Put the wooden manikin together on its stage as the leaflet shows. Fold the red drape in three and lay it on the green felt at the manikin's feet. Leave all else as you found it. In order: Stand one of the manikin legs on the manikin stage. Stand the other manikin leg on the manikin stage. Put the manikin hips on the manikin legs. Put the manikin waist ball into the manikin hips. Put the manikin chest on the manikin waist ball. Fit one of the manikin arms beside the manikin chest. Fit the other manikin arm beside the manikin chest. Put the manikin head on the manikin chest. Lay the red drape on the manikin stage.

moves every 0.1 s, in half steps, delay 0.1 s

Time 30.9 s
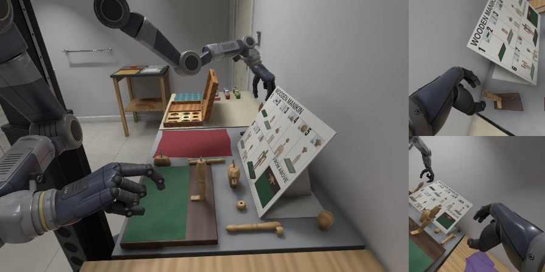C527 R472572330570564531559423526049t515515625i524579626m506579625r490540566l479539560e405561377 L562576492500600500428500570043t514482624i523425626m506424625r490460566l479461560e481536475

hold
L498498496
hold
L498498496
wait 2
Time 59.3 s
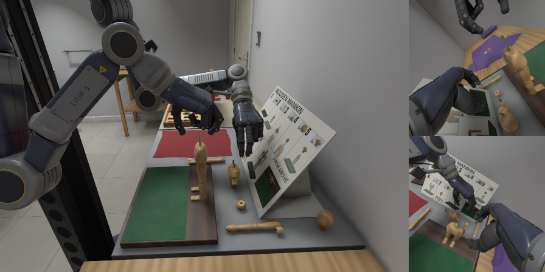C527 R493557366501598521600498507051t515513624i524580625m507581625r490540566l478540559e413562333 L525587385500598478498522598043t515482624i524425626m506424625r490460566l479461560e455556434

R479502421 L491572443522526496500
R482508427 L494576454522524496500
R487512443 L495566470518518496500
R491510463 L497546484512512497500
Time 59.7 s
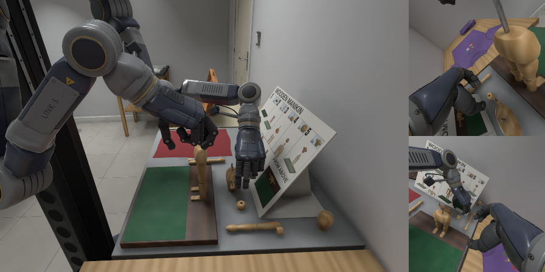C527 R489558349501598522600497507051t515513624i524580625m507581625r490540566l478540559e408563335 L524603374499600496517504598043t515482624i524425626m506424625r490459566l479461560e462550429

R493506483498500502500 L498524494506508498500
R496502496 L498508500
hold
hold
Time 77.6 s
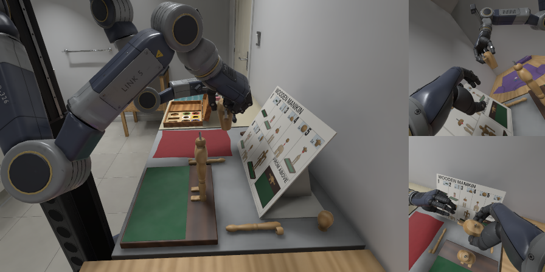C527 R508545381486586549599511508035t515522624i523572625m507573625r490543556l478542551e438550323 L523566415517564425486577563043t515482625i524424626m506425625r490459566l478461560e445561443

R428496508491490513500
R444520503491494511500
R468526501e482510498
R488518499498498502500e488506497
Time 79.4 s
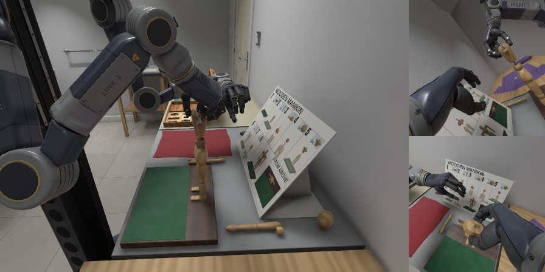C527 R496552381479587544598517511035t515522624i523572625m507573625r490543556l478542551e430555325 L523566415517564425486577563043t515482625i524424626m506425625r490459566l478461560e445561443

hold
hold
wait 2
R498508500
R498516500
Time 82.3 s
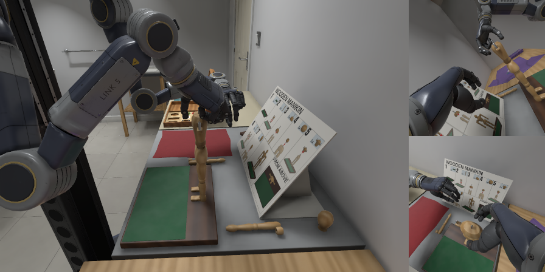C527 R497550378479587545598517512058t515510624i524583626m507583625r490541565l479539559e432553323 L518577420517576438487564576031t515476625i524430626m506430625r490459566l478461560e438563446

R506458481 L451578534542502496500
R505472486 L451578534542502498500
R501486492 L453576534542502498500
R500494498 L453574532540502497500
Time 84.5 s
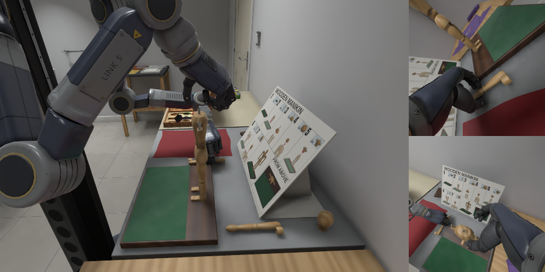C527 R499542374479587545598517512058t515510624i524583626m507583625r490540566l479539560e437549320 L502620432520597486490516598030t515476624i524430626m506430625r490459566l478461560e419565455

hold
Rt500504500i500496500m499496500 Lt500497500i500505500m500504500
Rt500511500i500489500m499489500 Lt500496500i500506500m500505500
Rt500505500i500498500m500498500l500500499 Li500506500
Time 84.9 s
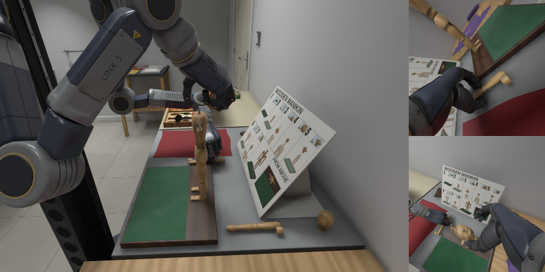C527 R499542374479587545598517512050t515514625i524579626m506579625r490540566l479539560e437549320 L502620432520597487490515598026t515474624i524434626m506433625r490459566l478461560e419565455

Ri500498500m500498500l500499500 Lt500495500i500506500m500505500
Rt500503500i500496500m500496500 Li500506500m500505500
Rm500495500 Lt501496500i500506500m500505500
Rt500504500m500495500 Lt501496500i500507500m500505500
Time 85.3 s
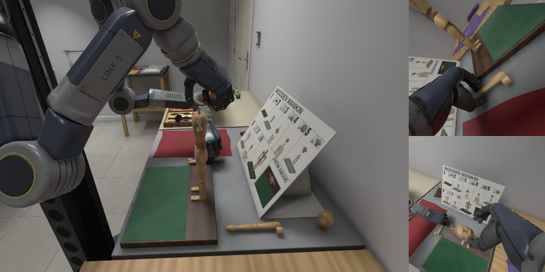C527 R499542374479587545598517512039t515519625i524573626m506574625r490540566l479538560e437549320 L502620432520597487490515598016t514471624i524440626m506439625r490459566l478461560e419565455

Rt500504500i500497500m500499500l500501500 Lt501500500i500501499m500505500
Rt500509498i500495499m500496499r500500498l501501498 Lm500505500
Rt500501500i500500499m500499500r500500501l500501500 Lm500505500
Ri500502500r500500501 Lt501497499i499503499m500501499
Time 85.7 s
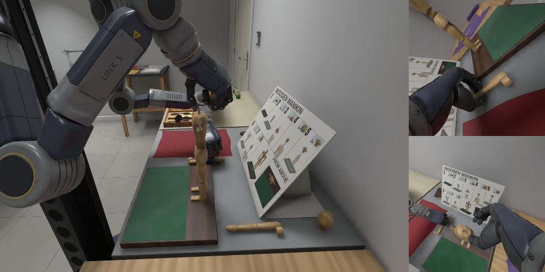C527 R499542374479587545598517512029t515526624i524569625m506571625r490540565l479539559e437549320 L502620432520597487490515598014t514471624i524441625m506444626r490459566l478461560e419565455

Rl500500501 Lt501491498i499506499m500502498r500500499l500500499
Lt502485496i498508498m500504497r500500497l501500497
Lt502484496m500506497
Li498508497r500500497l501499497
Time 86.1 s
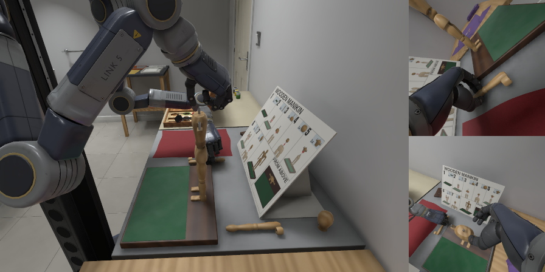C527 R499542374479587545598517512035t515522625i524572626m506571625r490540566l479539560e437549320 L502620432520597487490516598011t514469624i524442626m507443625r490459563l479461557e419565455

Lr500500497l501499497
R498498502 L498500500
R502490506496496498500 L498490500r500500497l500500498
R509482513492492495500 L498478500500500502500l500500498
R522474528483486487500 L501460494499498508500r500499497l500500498
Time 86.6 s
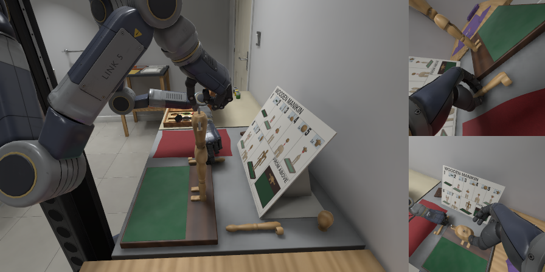C527 R500541375479588542598517513035t515522625i524572626m506571625r490540566l479539560e440547319 L502619432519597487490516598011t514469624i523442625m507443625r490460560l479460554e419565455

R534474543474480482500e566448494 L507446483498494518500
R541486555468474479500 L514444473495488533500r500499498l500499498
R541502557464472477500 L521448462492484545500
R539518555468472477500 L523450458488482551500e584488449
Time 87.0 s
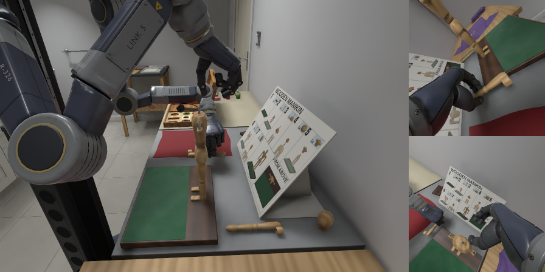C527 R508538384487597520596507527035t515522625i524572626m506571625r490540566l479539560e454536321 L504608427502599484481516597011t514469624i523442625m507443625r490459557l479460552e429565450

R532528547472476478500 L522452456486480553500r499499499l500499499
R521528530481484484500 L520452454484480553500
R509520517491492489500 L518452456484480552500
R501510508498496494500 L518454456482482550500
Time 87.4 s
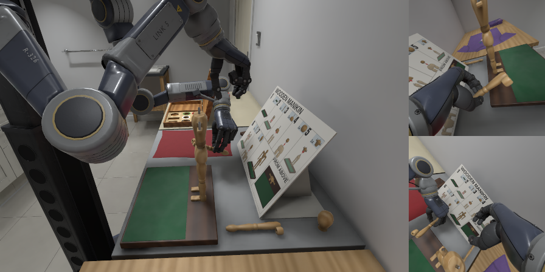C527 R515543392498600501591501541035t515522625i524572626m506571625r490540566l479539560e458534324 L508597417467590471461515591011t514469624i523442625m507443625r490458556l478458551e445561441

L518454456480482550500
L519456458478480548500
L519458458476480548500
L519458458474480546500
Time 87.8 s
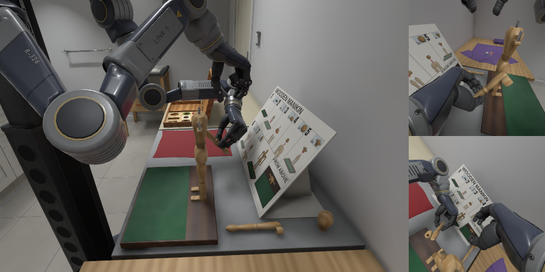C527 R515544392500600500591500542035t515522625i524572626m506571625r490540566l479539560e457534324 L512587407443566452443510582011t514469624i523442625m507443625r490458556l478458551e455556436

L517456458472480545500
L513458459471482543500
L511464461473482540500
L510472471478486530500
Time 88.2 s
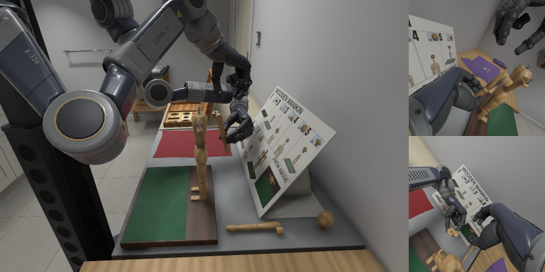C527 R515544392500600500591500542035t515522625i524572626m506571625r490540566l479539560e457534324 L515576397434532432430505571011t514469624i523442625m507443625r490458556l478458551e458554433

L504482482485492517500
R498500500
L498498498498498502500
hold
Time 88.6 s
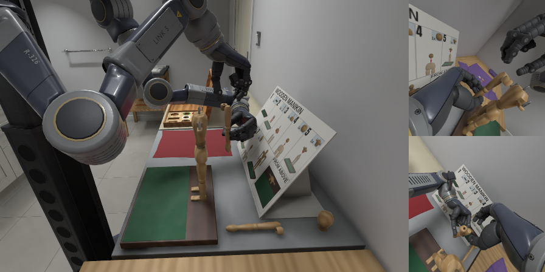C527 R515544392500600500591500542035t515522625i524572626m506571625r490540566l479539560e457534324 L517573393434518427426503567011t514469624i523442625m507443625r490458556l478458551e458553432

hold
hold
R496506500500508498500
R494514501500514498500
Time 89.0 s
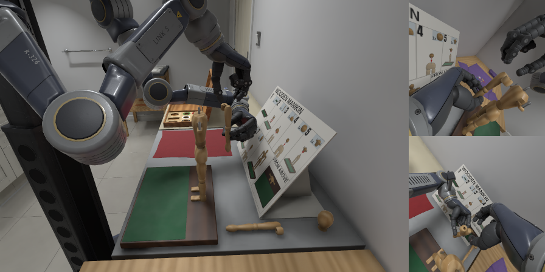C527 R515545392500600500592499539035t515522625i524572626m506571625r490540566l479539560e457535324 L517573393435518426425503567011t514469624i523442625m507443625r490458556l478458551e458553432

R492522503500518498500
R492530503500520498500
R494536502500514498500
R498538500500506498500
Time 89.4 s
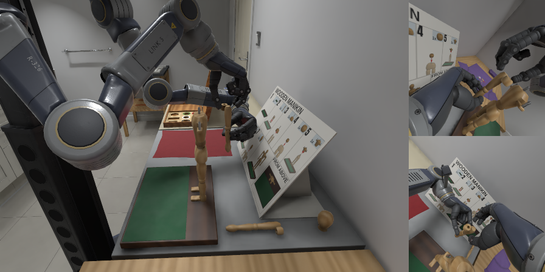C527 R514551392502600500596498528035t515522625i524572626m506571625r490540566l479539560e454539326 L517573394435518426425503567011t514469624i523442625m507443625r490458556l478458551e458553432

R500530500e488510495 L498498500
R498522500
R498510500
hold
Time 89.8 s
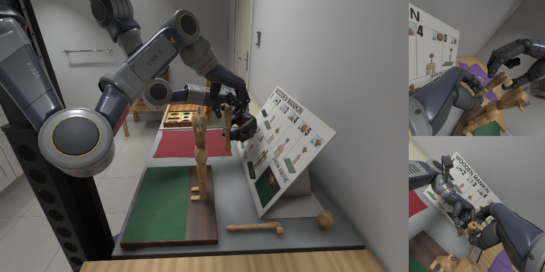C527 R514556392502600500596498527035t515522625i524572626m506571625r490540566l479539560e451541325 L517573393435518426425503567011t514469624i523442625m507443625r490458556l478458551e458553432

hold
Rt500505500i500495500m500496500
Rt500506500i500494500
Rt500506500i500494500m500495500
Rt500505500i500494500m500495500
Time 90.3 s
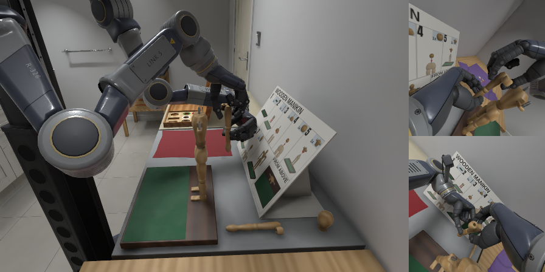C527 R514556392502600500596498527025t515527625i524567626m506568625r490540566l479539560e451541325 L517573394435518426425503567011t514469624i523442625m507443625r490458556l478458551e458553432

Rt500505500i500494500
Rt500504500i500494500m500495500
Rt500505500i500494500m500495500
Rt500505500i500494500m500495500
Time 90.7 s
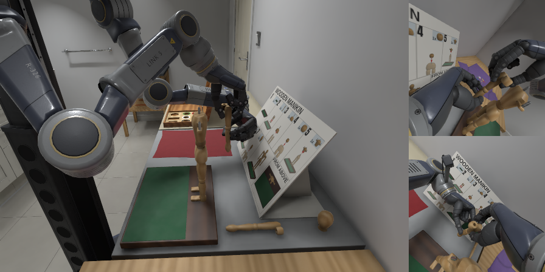C527 R514556392502600500596498527014t515532625i524560626m506562625r490540566l479539560e451541325 L517573394435518426425503567011t514469624i523442625m507443625r490458556l478458551e458553432

Rt500500499i500499500m500495500
Rt500505498i499497498m500499499
Rt501511497i499495498m500497498r500500498l500500498
Rt501515496i499493498m500496498r500500497 Lt503487496i499509497m499506497r500499500
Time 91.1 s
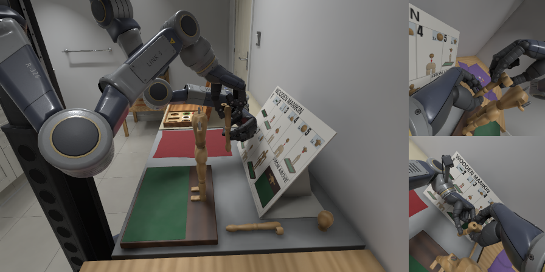C527 R514556392502600500596498527012t515532624i524559625m506560625r490540566l479539559e451541325 L517573393435518426425503567011t514469624i523442625m507444625r490458556l478458551e458553432

Rt501511497i499495498m500496498l501500497
Ri498494498r500500497
Rt501510497r500500497l501501497
hold
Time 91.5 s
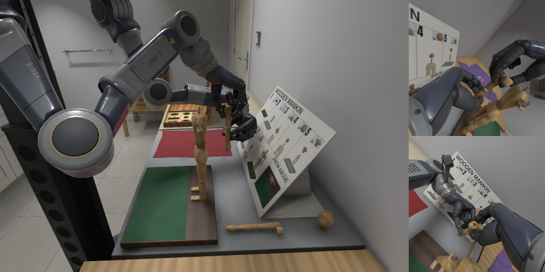C527 R514556392502600500596498527011t515533624i524559626m506560625r490540562l479540556e451541325 L517573394435518426425503567011t515469624i524442626m506444625r490457556l478458551e458553432

Rt501511497i499493498m500495498r500500497l500500498
Rr500500497l500500498
Rl500500498
Rt501512496r500501497l500501498
Rl500501498
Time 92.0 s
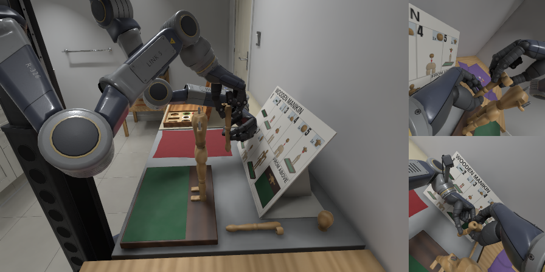C527 R514556392502600500596498527011t515534624i524559626m507560625r491540558l479541552e451541325 L517573394435518426425503567011t515469624i524442625m506444625r490457556l478458551e458553432

hold
Rt501512496r499501499l500501499
Rt501513496i498492497m499494498 Lt501490498i499506498m500504499
Rr499502499 Lt500497499i500502499m500501499
Lt500501500i500499500m500499500
Rt502514496 Lt500502500i500498500m500498500
Lt500503500i500497500m500497500
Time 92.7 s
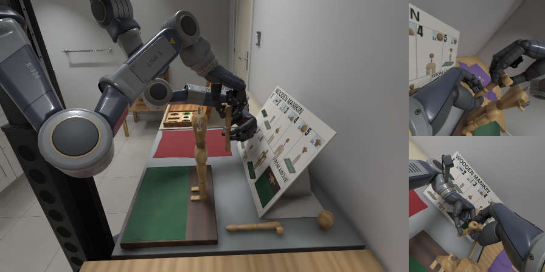C527 R514556392502600500596498527010t515534624i524558626m506560625r490543556l478542551e451541325 L517573393435518426425503567014t514471624i525441626m506443625r490457556l478458551e458553432

Lt500504500i500496500m500496500
Lt500509500i500488500m500487500r500502503l500501504
Lt501506500i499489500r500503504l500501503
Lt501503500r500502507l501502506
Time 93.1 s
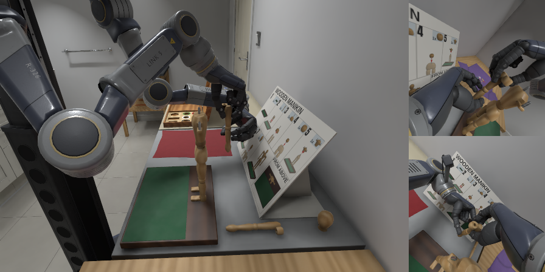C527 R514556392502600500596498527010t515534624i524559626m506560625r490543556l478542551e451541325 L517573394435518426425503567028t514477624i525433626m506434625r490458558l478459552e458553432

Ll501501503
L498498502m500499500r500500504
L505496510l500500502
R498498498 L516494519r500500502
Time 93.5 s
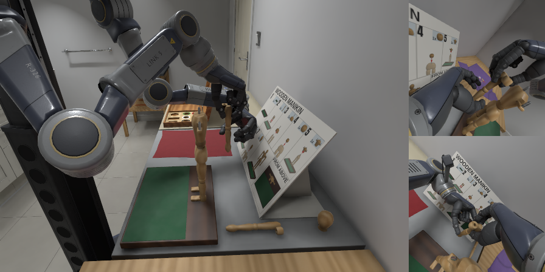C527 R514556392502600500596498527010t515534624i524559626m506560625r490543556l478542551e451541325 L517573394435518426425503567035t515478624i524428626m506429625r490460564l479460556e459553432

R507494489500504500500 L529490534r500500502
R518488478500508500500 L536488543l500500502
R535480457500512500500 L531490538
R545472436500518500500 L518492525l501500501
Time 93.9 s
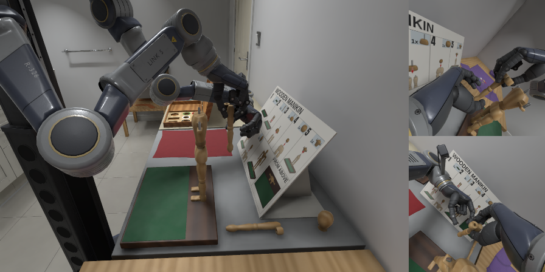C527 R517555389502600500597498523010t515534624i524559626m506560625r490543556l478542551e452540324 L524571401435517426425503567035t515478624i524428626m506428625r490460566l478461559e467549436

R539468420500522502500 L507494511
R525468416498522502500
R497474416498524500500e485492467
R468480424500524500500
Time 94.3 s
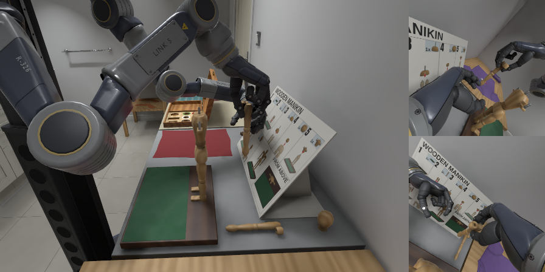C527 R525549372501600499600499507010t515534624i524559626m506560625r490543556l478542551e452537318 L526570404435518426426503567035t515478624i524428626m506428625r490460566l479460559e469548437

R439488445500524500500
R417496471500522500500
R405504498498522502500
R407510518498522502500e477526510
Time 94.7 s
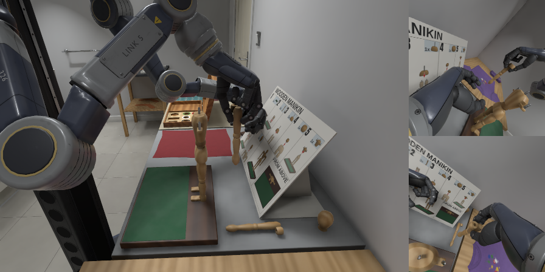C527 R511547361501600500599499489010t515534624i524559626m506560625r490543556l478542551e443543316 L526570404435518426426503567035t515478624i524428626m506428625r490460566l479460559e469548437

R422516527500518502500
R440520525500514502500
R465520517
R485514507
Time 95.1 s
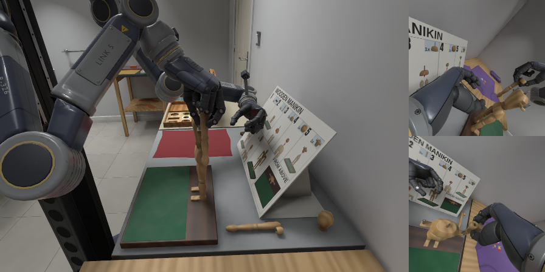C527 R496550366500600500597500477010t515534624i524559626m506560625r490543556l478542551e439548319 L526570404435518426426503567035t515478624i524428626m506428625r490460566l479460559e469549437

R494508502
hold
hold
hold
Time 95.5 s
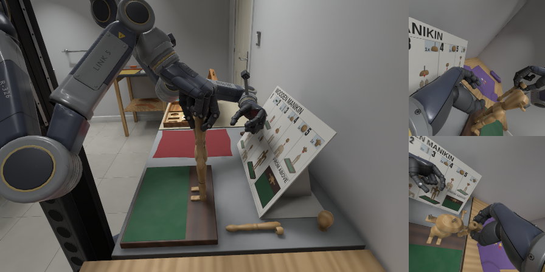C527 R496552366500600499597500477010t515534624i524559626m506560625r490543556l478542551e438548319 L526570404435518426426503567035t515478624i524428626m506428625r490460566l479460559e469549437

hold
hold
hold
L498500498
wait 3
R498502498504502500500
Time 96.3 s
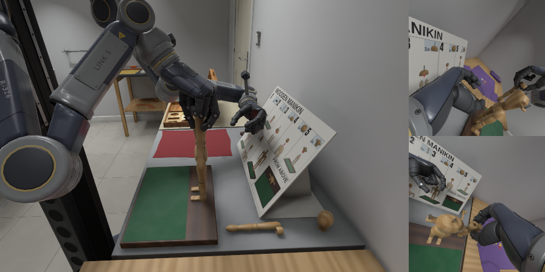C527 R496552366500600499597500477010t515534624i524559626m506560625r490543556l478542551e438548319 L526570403435518426425503567035t515478624i524428626m506428625r490460566l479460559e469549437

R498506498506504499500
R498508498506502499500
R498508498506502498500
R498508498
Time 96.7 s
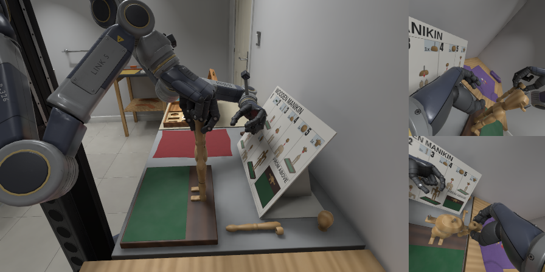C527 R496554366500600504597501475010t515534624i524559626m506560625r490543556l478542551e434551320 L526570403435518426426503567035t515478624i524428626m506428625r490460566l479460559e469549437

R498510500500500500500t501513496m500494497
R498508500
R498506500
hold
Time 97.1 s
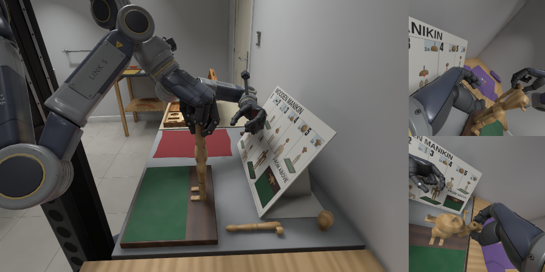C527 R496556366500600504597501475010t515534624i524559626m506560625r490543556l478542551e432552320 L526570403435518426425503567035t515478624i524428626m506428625r490460566l479460559e469549437

hold
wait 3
R498504500
R498510500502500500500
R498512500
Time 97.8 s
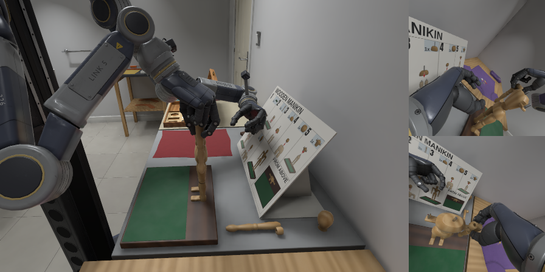C527 R496557366500600504597501475010t515534624i524559625m506560625r490543556l478542551e431552320 L526570403435518426425503567035t515478624i524428626m506428625r490460566l479460559e469549437

R498512498
R498510498
R498510500502500500500
R498506500
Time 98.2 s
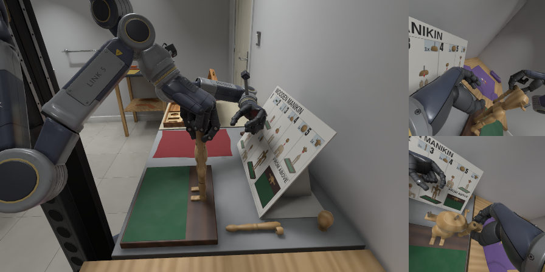C527 R496559365500600505597501475010t515534624i524559625m506560625r490543556l478542551e428554321 L526570403435518426425503567035t515478624i524428626m506428625r490460566l479460559e469549437

hold
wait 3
Rt501507498i499496499m500497499
Rt501500500i500499500m500499500
Rt500498500i500502500m500502500
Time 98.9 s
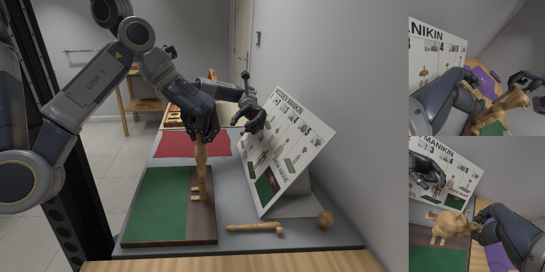C527 R496560365500600506597501475011t514534624i524559626m506560625r490543556l478542551e428554321 L526570403435518426425503567035t515478624i524428626m506428625r490460566l479460559e469549437

Rt500497500i500503500m500503500
Rt500497500i500504500m500504500
Rt500493500i500509500m500508500r500499502l500499501
Rt500491500i500510500m500509500r500497503l500500503
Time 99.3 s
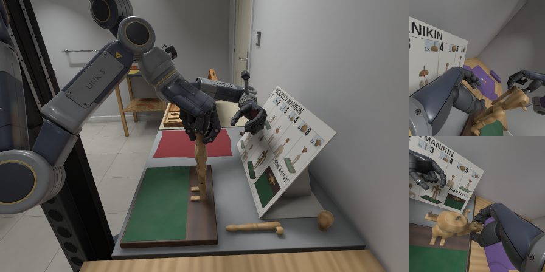C527 R496560365500600506597501475018t515530624i524562626m506564625r490543556l478542551e428554321 L526570403435518426425503567035t515478624i524428626m506428625r490460566l479460559e469549437

Rr500498506l500499504
Rr500499504
Rm501501500r500500503l501498505
Rr500500502l501498503
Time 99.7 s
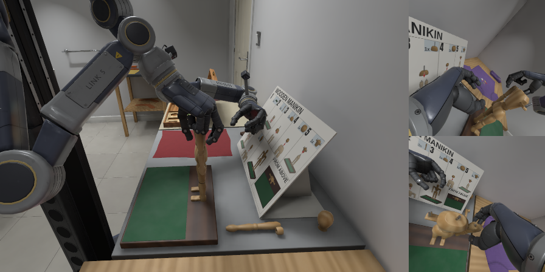C527 R496560365500600506597501475034t514522624i524571626m506572625r490540561l478541555e428554321 L526570403435518426426503567035t515478624i524428626m506428625r490460566l479460559e469549437

Rr500500502l501499503
R498494500r500500502 L497494506
R496484500t501500500r500500502l500500502 L497486516
R496468500r500500502l500500501e529480488 L499472534
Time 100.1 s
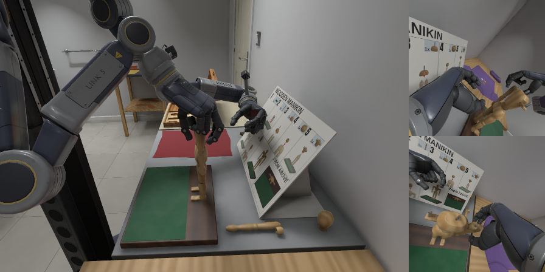C527 R496559365500600506597501475035t514522624i524572626m507572625r490540564l479539559e429553321 L526570404435518426426503567035t515478624i524428626m506428625r490460566l479460559e469549438

R498452498r500500502 L501456554
R497446490 L497448564e510500527
R494452480 L493448563e495518555
R491460471 L487452559e482526574
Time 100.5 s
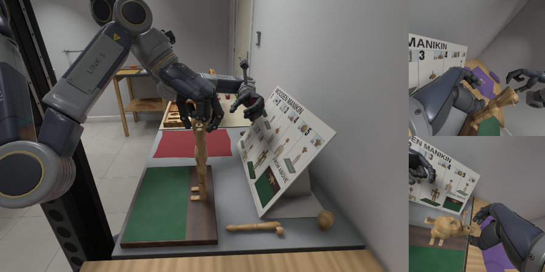C527 R496549364500600506597501475035t515522624i524572626m507572625r490540566l478539560e437548318 L526560416435518426425503566035t515478624i524428626m506428625r490460566l479460559e469550444

R486470451 L473450558500500500500e473526579
R482480431 L460448554e464526573
R479492419 L444456527e454528548
R479500415 L434466500e446530521
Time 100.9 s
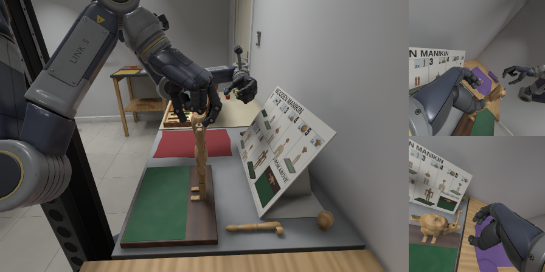C527 R493544352500600506597501475035t515522624i524572626m507572625r490540566l478539560e430548312 L519550428435519426425502566035t515478624i524428626m506428625r490460566l479460559e461556458

R481506419 L433482468e438530505
R484510429 L439494443e437526493
R488510451 L450502430
R492508473 L460506429
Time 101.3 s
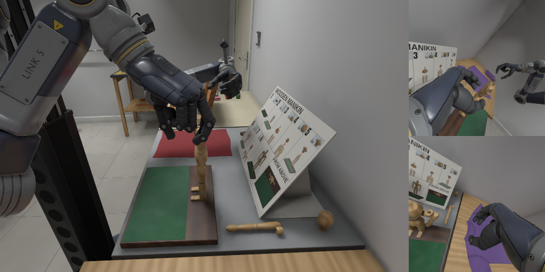C527 R490545335500600506597501475035t515522624i524572626m507572625r490540566l478539560e418551311 L506547419435519426425502566035t515478624i524428626m506428625r490460566l479460559e447562457

R497504488 L473506446
L485504467
L493502487
hold
